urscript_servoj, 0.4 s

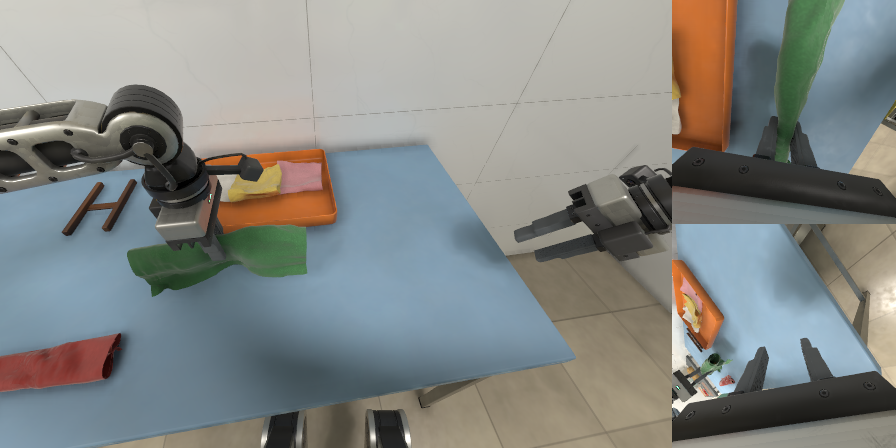R joints 108 93 -115 116 -66 62 -145, 364 -314 114, 19 54 -82, -28 -77 -57, 46. L joints 85 54 -87 123 -94 91 -12, 366 190 104, 2 0 -100, -99 -15 -2, 17. Torso joints 351. Base. Head 0 49. Camera 118 0 442, 66 0 -75, 0 -100 0
servoj([1.8853, 1.6304, -2.0116, 2.0310, -1.1538, 1.0761, -2.5387]) # right
rq_move(149) # right
servoj([1.4823, 0.9410, -1.5142, 2.1509, -1.6430, 1.5835, -0.2130]) # left
rq_move(215) # left
set_torso([0.351])
set_base([0.000, 0.000, 0.0000])
set_head([0.0003, 0.8494])

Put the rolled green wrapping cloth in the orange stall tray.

servoj([1.5064, 0.8618, -1.4951, 1.9804, -1.6438, 1.6034, -0.3079]) # left
rq_move(220) # left
set_head([-0.0014, 0.8497])
